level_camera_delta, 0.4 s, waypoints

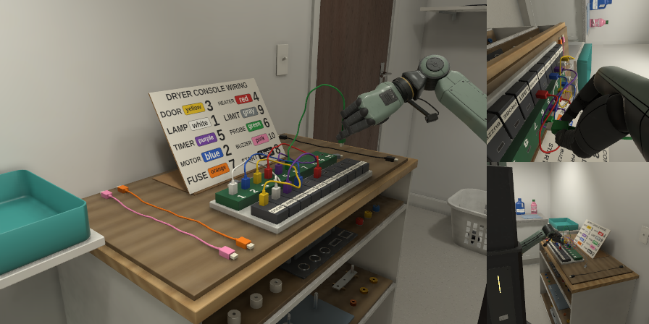R 262 262 1007, -63 65 43, -60 -6 -79, 3, tips 19 39 148, 22 69 150, 8 54 75, -13 51 67. Base. Camera 1267, 0 32 95, 100 0 0

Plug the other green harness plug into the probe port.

R488550507492501505497t507534486i506469486m500500500r500501500
